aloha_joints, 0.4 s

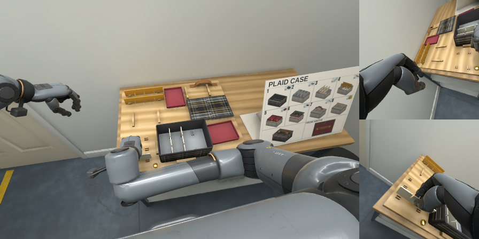R joints 34 15 -80 107 -2 -96 92, 402 99 89, 0 0 -100, 100 -5 0, 0, tips 17 39 123, 24 53 124, 6 53 124, -13 41 58. L joints 40 84 -48 113 94 -43 -15, 564 273 213, 1 -1 -100, -67 74 -1, 12, tips 16 -32 124, 25 -61 124, 6 -61 125, -13 -40 66. Torso joints 738. Base. Head -13 55. Camera 121 -16 682, 56 -13 -82, -22 -98 0
[0.691, 1.468, -0.845, 1.964, 1.635, -0.757, -0.255, 0.13, 0.016, -0.032, 0.124, 0.025, -0.061, 0.124, 0.006, -0.061, 0.125, -0.013, -0.040, 0.066, 0.593, 0.270, -1.404, 1.870, -0.038, -1.678, 1.614, 0.00, 0.017, 0.039, 0.123, 0.024, 0.053, 0.124, 0.006, 0.053, 0.124, -0.013, 0.041, 0.058, 0.738, 0.000, 0.000, 0.000, -0.222, 0.960]

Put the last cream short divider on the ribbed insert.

[0.691, 1.468, -0.845, 1.965, 1.634, -0.757, -0.254, 0.13, 0.016, -0.031, 0.124, 0.025, -0.061, 0.124, 0.006, -0.061, 0.125, -0.013, -0.040, 0.066, 0.639, 0.420, -1.324, 2.106, 0.069, -1.646, 1.398, 0.00, 0.019, 0.055, 0.117, 0.023, 0.044, 0.120, 0.006, 0.046, 0.121, -0.013, 0.043, 0.056, 0.738, 0.000, 0.000, 0.000, -0.221, 0.960]
